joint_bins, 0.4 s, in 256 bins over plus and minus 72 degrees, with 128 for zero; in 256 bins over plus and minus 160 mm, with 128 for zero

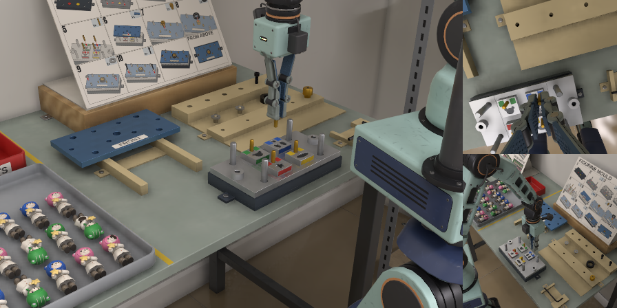R joints -8 23 12 127 -10 30 12, 389 118 916, 1 0 -100, 26 -97 0, 6. Torso joints 386. Base. Camera -579 741 1436, 77 -42 -48, -47 -88 2

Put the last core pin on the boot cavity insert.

125 129 127 131 127 124 132 0 128 128 128 128
